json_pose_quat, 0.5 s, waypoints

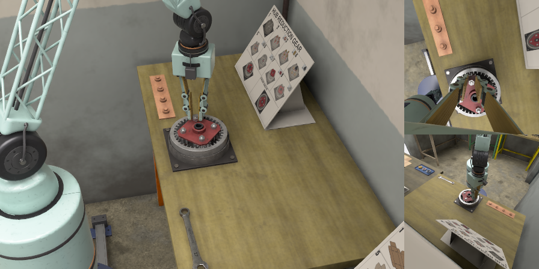R 262 -527 898, 0 -1 -100, -37 -93 1, 23. Camera -1043 -289 1938, 74 -15 -65, -21 -98 -1
{"arm": {"position": [0.262, -0.527, 0.898], "rotation": [0.003, 0.982, -0.187, 0.000], "gripper": 0.023}}

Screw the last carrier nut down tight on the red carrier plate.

{"arm": {"position": [0.262, -0.522, 0.899], "rotation": [0.003, 0.979, 0.202, 0.001]}}
